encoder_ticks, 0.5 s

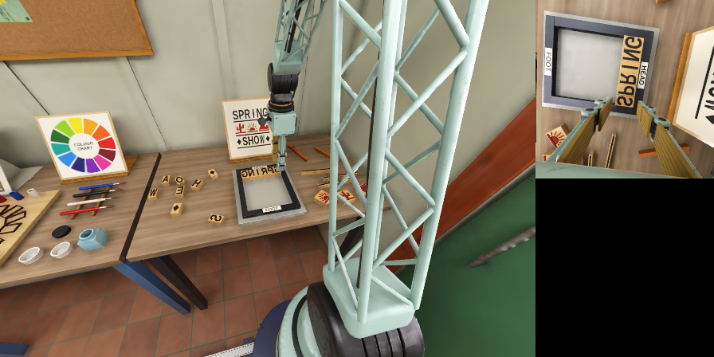R joints 19 20 122 0 38 88, 592 -189 88, 0 0 -100, 96 -29 0, 62. Torso joints 9. Base. Head -29 43. Camera 52 169 584, 64 -36 -68, -49 -87 0
2259,2280,3434,2049,2477,3051,62,9,0,0,2048,1713,2537

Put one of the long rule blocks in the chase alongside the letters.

2305,2279,3438,2046,2475,3017,24,9,0,0,2048,1715,2538
